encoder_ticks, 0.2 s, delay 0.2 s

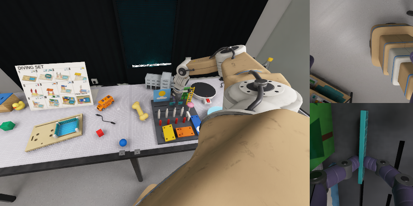R joints 73 75 -101 78 -52 -8 -44, 350 -606 791, 17 -15 -97, -72 65 -22, 0, tips 0 -8 145, 0 8 145. L joints 144 32 -134 87 -84 43 -141, 404 355 1135, 0 0 -100, 0 -100 0, 126, tips 0 75 146, 0 -74 147. Torso joints 511. Base. Head -50 45. Camera 72 -64 1383, 45 -54 -71, -77 -64 0
2879,2896,896,2937,1459,1954,1547,0,0,-8,145,0,8,145,3687,2410,521,3033,1094,2539,449,126,0,75,146,0,-74,147,511,0,0,2048,1480,2559

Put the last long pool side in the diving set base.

2893,2906,903,2951,1439,1950,1548,0,0,21,125,0,-34,112,3687,2411,521,3033,1094,2539,449,126,0,75,146,0,-74,147,511,0,0,2048,1482,2558
